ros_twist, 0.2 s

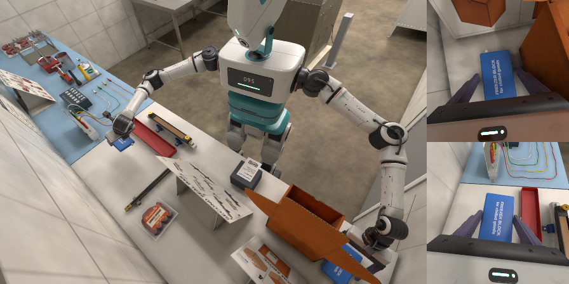R 539 -556 165, -1 -62 -78, -97 18 -13, 90. L 529 580 19, 40 -12 -91, -28 -96 0, 109. Base. Camera 800 280 975, -46 -37 -81, -51 86 -11

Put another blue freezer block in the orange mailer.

right_twist: {linear: {x: 0.047, y: 0.027, z: 0.171}, angular: {x: -0.14, y: -0.22, z: 0.10}}
right_gripper: {position: 0.079}
left_twist: {linear: {x: 0.000, y: 0.000, z: -0.004}, angular: {x: -0.02, y: 0.00, z: -0.01}}
left_gripper: {position: 0.069}
cmd_vel: {linear: {x: 0.000, y: 0.000}, angular: {z: 0.00}}
